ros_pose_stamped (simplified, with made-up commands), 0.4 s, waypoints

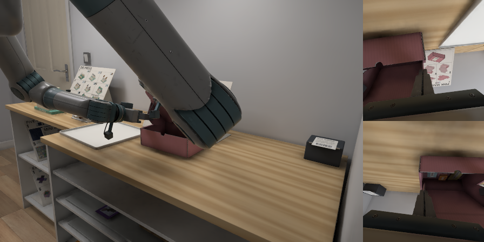R 641 -99 141, 78 7 -63, -5 100 5, 2. L 616 108 115, 96 13 -26, -14 99 -4, 2. Base. Camera -37 -671 375, 71 65 -26, 68 -73 4
right_pose: {position: {x: 0.6406, y: -0.0991, z: 0.1407}, orientation: {x: -0.013, y: 0.902, z: 0.033, w: 0.430}}
right_gripper: {position: 0.0017}
left_pose: {position: {x: 0.6160, y: 0.1075, z: 0.1147}, orientation: {x: -0.068, y: 0.791, z: 0.030, w: 0.608}}
left_gripper: {position: 0.0017}
base: {forward: 0.0000, left: 0.0000, turn_left: 0.000}

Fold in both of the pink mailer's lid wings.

right_pose: {position: {x: 0.6326, y: -0.1018, z: 0.1273}, orientation: {x: -0.030, y: 0.873, z: 0.033, w: 0.485}}
right_gripper: {position: 0.0257}
left_pose: {position: {x: 0.6139, y: 0.1076, z: 0.1086}, orientation: {x: -0.063, y: 0.789, z: 0.030, w: 0.611}}
left_gripper: {position: 0.0001}
base: {forward: 0.0000, left: -0.0002, turn_left: 0.001}
